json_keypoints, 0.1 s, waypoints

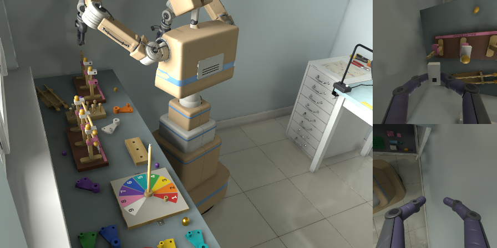R 420 -99 181, 37 -1 -93, 85 -40 34, 35, tips 0 -27 146, 0 25 146. L 498 395 282, 37 0 -93, -87 35 -35, 17, tips 0 16 145, 0 -17 145. Base. Camera -1139 1239 1051, 55 -59 -58, -68 -72 9
{"right": {"points": [376.1, -98.3, 292.8, 396.9, -88.1, 171.9, 444.0, -110.1, 190.8], "thumb": [0.0, -26.7, 145.5], "index": [0.0, 25.3, 146.3]}, "left": {"points": [453.0, 394.9, 393.4, 481.5, 401.4, 275.6, 513.7, 388.6, 288.5], "thumb": [0.0, 16.4, 144.5], "index": [0.0, -17.2, 144.8]}, "base": [0.0, 0.0, 0.000]}

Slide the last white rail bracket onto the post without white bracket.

{"right": {"points": [376.4, -99.5, 293.4, 396.8, -88.7, 172.5, 443.3, -110.6, 190.7], "index": [0.0, 25.6, 146.4]}, "left": {"points": [453.1, 394.3, 393.2, 488.2, 398.5, 278.0, 507.5, 391.1, 285.7], "thumb": [0.0, -12.8, 128.2], "index": [0.0, 25.9, 117.8]}, "base": [12.7, -4.2, 0.000]}
